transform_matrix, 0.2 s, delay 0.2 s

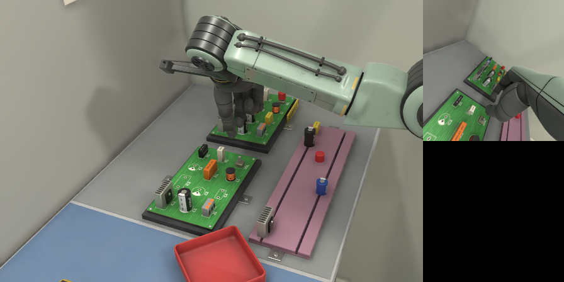R 588 -67 100, 0 0 -100, 7 -100 0, 10, tips 20 36 149, 21 77 150, 8 53 83, -14 48 76. Base. Camera 217 639 603, 43 -71 -56, -87 -48 -7
matrix: 0.998 0.067 0.001 0.588 0.067 -0.998 0.002 -0.067 0.001 -0.002 -1.000 0.100; gripper: 0.010; thumb: 0.020 0.036 0.149; index: 0.021 0.077 0.150; middle: 0.008 0.053 0.083; ring: -0.014 0.048 0.076
base: 0.000 0.000 0.000

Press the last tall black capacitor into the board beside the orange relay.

matrix: 0.996 0.093 0.002 0.510 0.093 -0.996 0.004 -0.140 0.002 -0.004 -1.000 0.099; thumb: 0.019 0.035 0.149; middle: 0.008 0.053 0.087; ring: -0.014 0.048 0.079
